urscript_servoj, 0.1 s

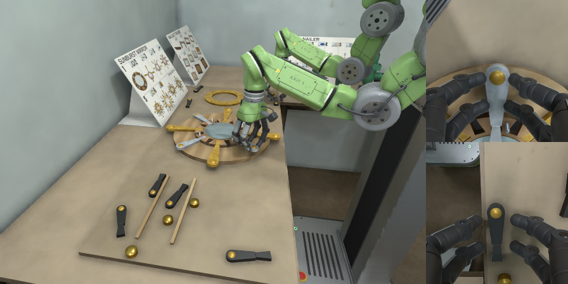R joints 35 -23 24 108 126 141 89, 305 -353 855, 0 0 -100, 100 3 0, 31, tips 18 -23 147, 18 24 147, -18 23 147, -18 -24 147. L joints -16 -17 35 91 54 -140 -65, 405 104 868, 0 0 -100, 71 71 0, 24, tips 18 20 146, 18 -20 146, -18 -16 145, -18 16 145. Torso joints 777. Base. Camera 398 822 1304, 15 -84 -52, -98 -17 0
servoj([0.6086, -0.4023, 0.4212, 1.8852, 2.1956, 2.4540, 1.5499]) # right
rq_move(192) # right
set_thumb([0.018, -0.023, 0.147]) # right
set_index([0.018, 0.024, 0.147]) # right
set_middle([-0.018, 0.023, 0.147]) # right
set_ring([-0.018, -0.024, 0.147]) # right
servoj([-0.2811, -0.3009, 0.6138, 1.5922, 0.9426, -2.4481, -1.1295]) # left
rq_move(207) # left
set_thumb([0.018, 0.020, 0.146]) # left
set_index([0.018, -0.020, 0.146]) # left
set_middle([-0.018, -0.016, 0.145]) # left
set_ring([-0.018, 0.016, 0.145]) # left
set_torso([0.777])
set_base([0.000, 0.000, 0.0000])

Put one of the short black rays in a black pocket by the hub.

rq_move(194) # right
set_ring([-0.018, -0.024, 0.146]) # right
servoj([-0.2769, -0.2990, 0.6015, 1.5944, 0.9333, -2.4286, -1.1457]) # left
rq_move(236) # left
set_thumb([0.018, 0.007, 0.141]) # left
set_index([0.018, -0.003, 0.140]) # left
set_middle([-0.018, -0.005, 0.141]) # left
set_ring([-0.018, 0.004, 0.140]) # left
set_base([0.000, 0.000, -0.0001])
